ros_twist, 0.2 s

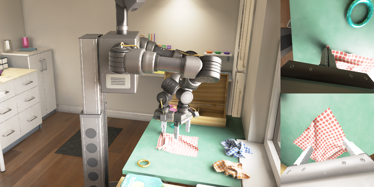R 373 -117 88, 0 0 -100, -60 -80 0, 100. L 283 52 23, 0 0 -100, 98 -21 0, 2. Base. Camera 209 -1473 742, -4 95 -31, 100 4 1

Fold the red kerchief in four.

right_twist: {linear: {x: -0.137, y: -0.058, z: 0.060}, angular: {x: 0.01, y: -0.03, z: -0.68}}
right_gripper: {position: 0.100}
left_twist: {linear: {x: 0.000, y: 0.000, z: 0.000}, angular: {x: 0.00, y: 0.00, z: 0.00}}
left_gripper: {position: 0.003}
cmd_vel: {linear: {x: 0.000, y: 0.000}, angular: {z: 0.00}}
